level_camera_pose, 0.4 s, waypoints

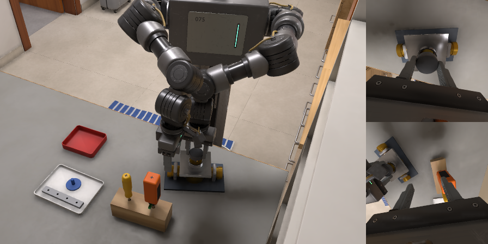R -4 828 718, 0 100 0, -32 0 -95, 64. L 79 956 859, 0 100 0, -96 0 29, 48. Base. Camera 1094, 2 69 73, 100 -3 0
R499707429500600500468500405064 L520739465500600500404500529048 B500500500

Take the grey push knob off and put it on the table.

R499707429500600500469500405064 L520737466500600500404500529036
